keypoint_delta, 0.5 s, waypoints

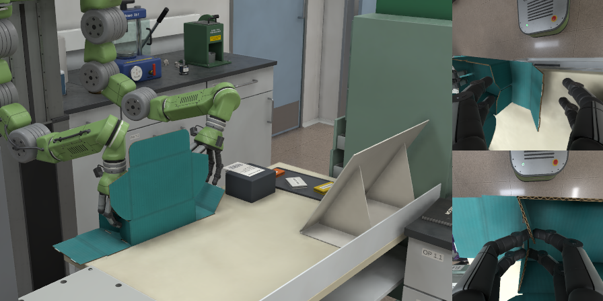R -288 743 1555, 0 100 0, 68 0 74, 0, tips 19 0 141, 18 15 143, -18 4 142, -18 -10 142. L -85 704 1803, -34 88 -33, 63 47 61, 116, tips 19 66 147, 18 -66 146, -18 -66 147, -18 65 147. Base. Camera 1607, 0 33 94, 100 0 0

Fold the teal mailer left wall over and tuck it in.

R501502501499501499499501499t500508495i500495500m500488493r500513495 L501501499496497498502501504t500500500i500500500m500501500r500500500 B500500500
